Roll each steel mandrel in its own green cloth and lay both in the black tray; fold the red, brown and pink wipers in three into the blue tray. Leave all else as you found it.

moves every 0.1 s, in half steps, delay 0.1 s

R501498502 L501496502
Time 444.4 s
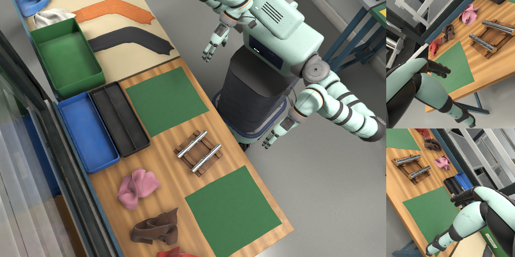C566 R539722430500600500432500427081t513490603i518589604m503590605e502693498 L593741354500600500568500573081t513510603i518411604m503410605e678724358

B501500495
B504501481
B507503464
B509504450
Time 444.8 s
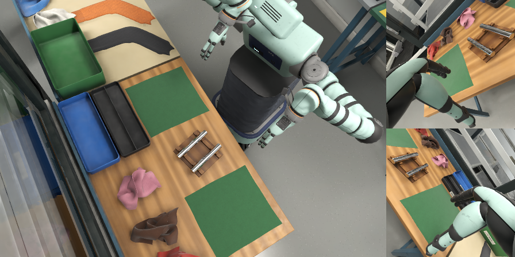C566 R537722433500600500429500430081t513490603i518589604m503590605e502693501 L588740354500600500571500570081t513510603i518411604m503410605e674724356

B511504441
R500496504 L500496504 B512504438
B511504442
B509503452
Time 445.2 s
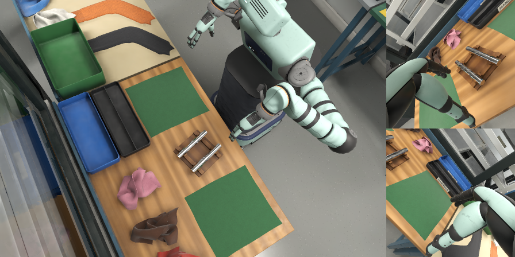C566 R525722445500600500418500443081t513490603i518589604m503590605e503693517 L561741359500600500582500557081t513510603i518411604m503410605e648724346

B506502467
B503501485
R504496502
hold
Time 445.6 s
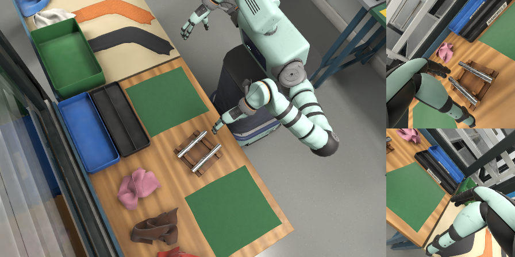C566 R521722452500600500413500450081t513490603i518589604m503590605e505693528 L550740363500600500587500550081t513510603i518411604m503410605e632724342

hold
hold
L498498501500504500500t500499500
L498496501500508500500t500498501i500502501m500502500
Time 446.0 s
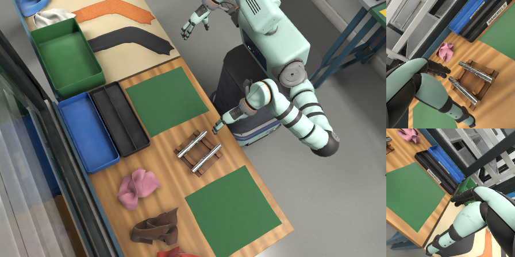C566 R521722452500600500413500450081t513490603i518589604m503590605e505693528 L550741363500600500587500550081t513510603i518411604m503410605e632724342

L496496500500514500500t500492502i500506502m500505500
L493498500500518500500t500498501i500502501m500502500
L489500497500522500500i500501500m500502500
L487502498498524501500t500499500i500501500m500502500
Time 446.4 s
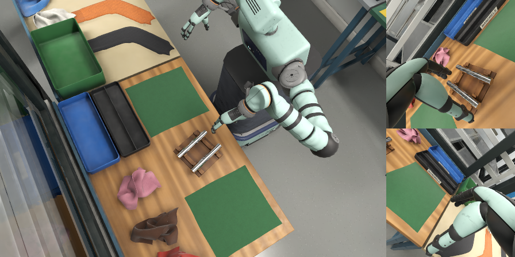C566 R521722452500600500413500450081t513490603i518589604m503590605e505693528 L549741362500600500592499539079t513506605i518415606m503414605e632725342

L487502498498524501500t500496501m500501500
L487502498500526500500t500487502i500504501m500504500
L485504498500526500500t500499500i500499499m500503500
L485506498500526500500t500500499i500498498m500504500
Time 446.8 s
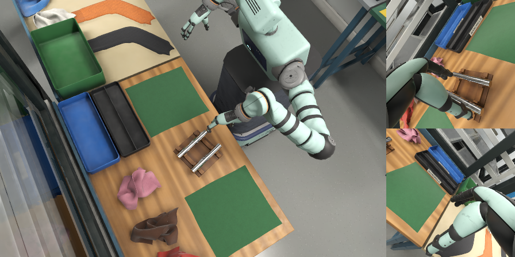C566 R521722452500600500413500450081t513490603i518589604m503590605e505693528 L545742362500600500598500520068t513499606i518421607m504417605e631728341

L485508498501526502500i500496498
L485508498500524500500t500499499i500496498m500503500
L483510499500524500500i500496498
L483510499498526501500t500497500i500499498m500503500
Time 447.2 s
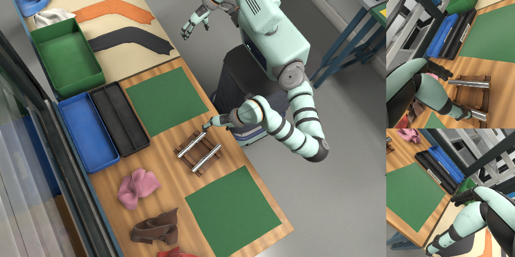C566 R521722452500600500413500450081t513490603i518589604m503590605e505693528 L542744361500600500600499501067t513500605i517421607m504420605e628733340

L482512497498526501500t500491501i500499500m500503500
L482512497500526500500t500498500i500495498
L480514498500526500500t500499500i500500499m500502500
L480516498500524500500t500500499i500507499m500503500
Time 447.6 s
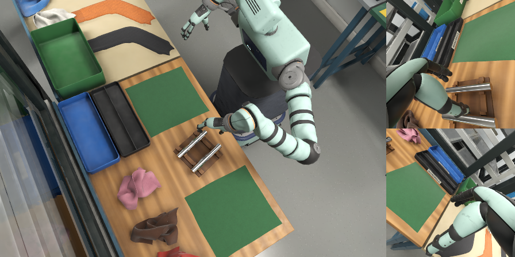C566 R521722452500600500413500450081t513490603i518589604m503590605e505693528 L537748360500600500598500481063t513496605i517418606m504423605e622739340

L483516499500524500500e466534502
L483516499498526501500t500498500m500504500
L480518498498526501500t500496500i500495499m500502500
L477520497500524500500t500484499i500503500m500506499
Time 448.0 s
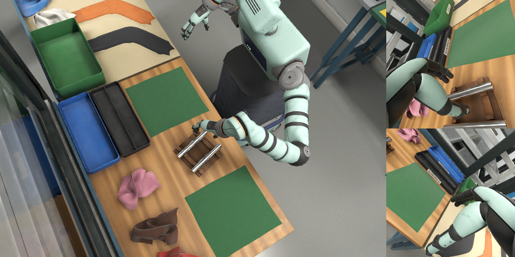C566 R521722452500600500413500450081t513490603i518589604m503590605e505693528 L533752359500600500593500462056t513495604i517425606m504427605e616745340

L480520498500524500500t500498500m500502500
L480520498498526501500t500501500i500504500m500503500
L479524496498526501500i500503500
L477528497500526500500t499500500i500503500m500502500
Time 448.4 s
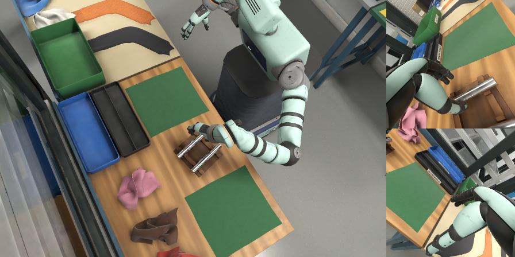C566 R521722452500600500413500450081t513490603i518589604m503590605e505693528 L528757358500600500583500445048t513490604i517427606m504431605e609750341

L476540498500526500500t500499500i501503500
L477550497500524500500t500497500i500501500
L487552498498514501500t501489499i500505500m500504500
L497546502t500500501i500502500m500501500
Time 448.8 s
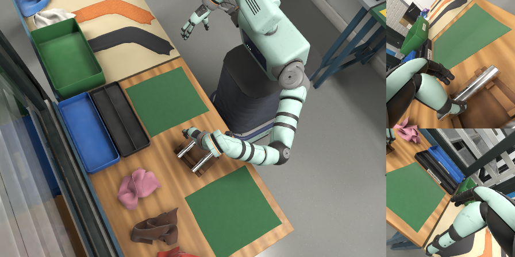C566 R521722452500600500413500450081t513490603i518589604m503590605e505693528 L523768356500600501572500431044t513488604i518430606m504432605e602755343

L502534503t500503500
L502524503500500500500
L501512502
Lm500499500
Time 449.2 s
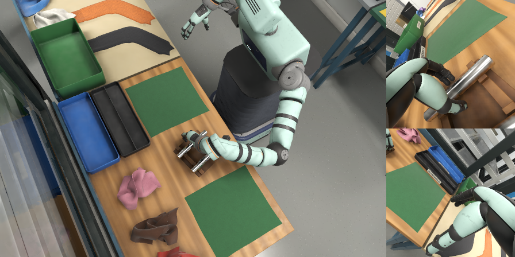C566 R521722452500600500413500450081t513490603i518589604m503590605e505693528 L522775357500600500571500430043t513488604i518432606m504433605e603761344

hold
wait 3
L502494503
L502492503
hold
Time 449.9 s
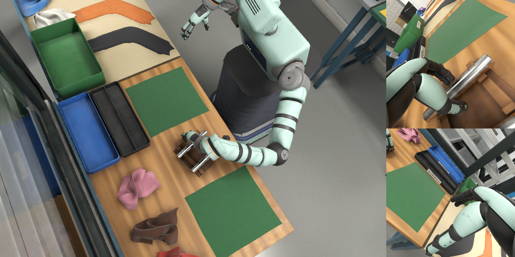C566 R521722452500600500413500450081t513490603i518589604m503590605e505693528 L522775357500600500572500430044t513489604i518432606m504432605e603761344

hold
L501500502t500498500i500502500m500501500
Lt500496500i500503500
L501500502t501485498i500510498m500505499
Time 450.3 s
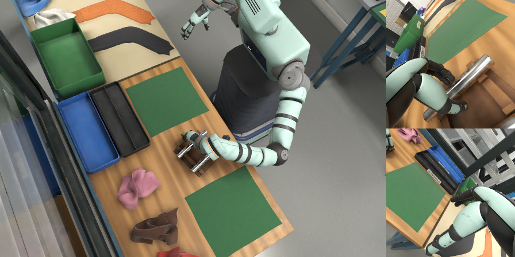C566 R521722452500600500413500450081t513490603i518589604m503590605e505693528 L522775357500600500571500430043t513488604i518433606m504433605e603761344

Lt500496500i500504500m500504500
Lt500497500i500505500m500504500
Lt499499501i500503501m500504501
Li500505500m500504500
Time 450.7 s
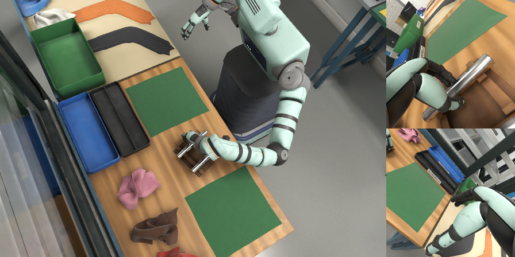C566 R521722452500600500413500450081t513490603i518589604m503590605e505693528 L522776357500600500571500430030t513481604i518440605m504437605e603761345

Lt500497500i500505500m500505500
Lt500496500i500506500m500505500
Lt500496500i500506500m500505500
Lt500496500i500500499m500505500
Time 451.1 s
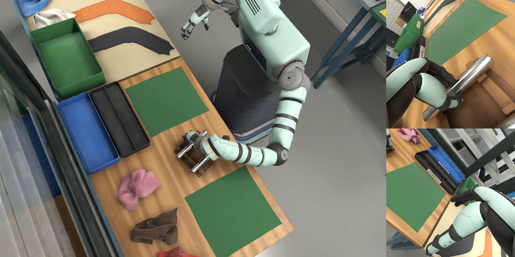C566 R521722452500600500413500450081t513490603i518589604m503590605e505693528 L522776357500600500571500430021t513477604i518445606m504443605e603761345

Lt500501500i500500499m500505500
Lt500494498i500508498m500502499
Lt502481494i499516496m500505498
Lt503470487i499522491m500509495
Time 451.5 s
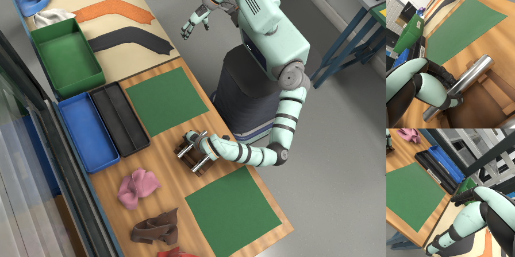C566 R521722452500600500413500450081t513490603i518589604m503590605e505693528 L522776357500600500571500430018t513477604i518446605m504445605e603761345

Lt504468485i499523489m500510495
Li498524490m500510496
hold
hold
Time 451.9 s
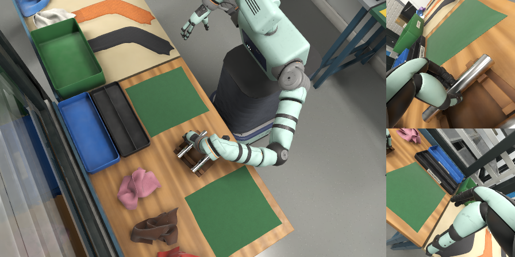C566 R521722452500600500413500450081t513490603i518589604m503590605e505693528 L522776357500600500572500430016t513475604i517447606m503446605e603761345

Li499524489
L501494502
L501484502
L502472503
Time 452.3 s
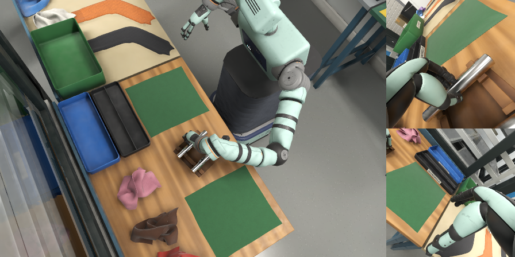C566 R521722452500600500413500450081t513490603i518589604m503590605e505693528 L522776357500600500572500430016t513475604i519447606m503446605e603761345

L503460505e487486501
L503452505
L500456507500498500500
L497468514500494500500
